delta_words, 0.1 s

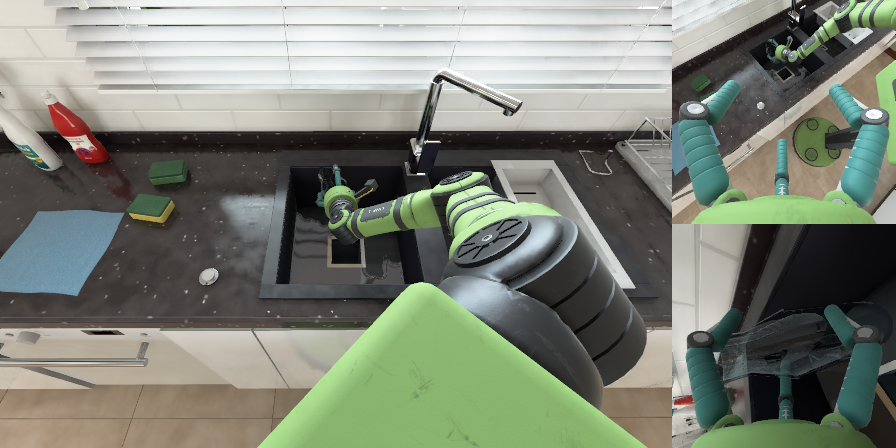R 0 641 637, -10 34 94, 88 48 -8, 96. L -308 164 113, 52 54 66, 85 -40 -35, 102. Camera 1547, 0 79 61, 100 0 0

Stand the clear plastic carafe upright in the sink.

R right 29 down 17 away 11 tipnear 3 cw 9 tipleft 12 close 30 L near 1
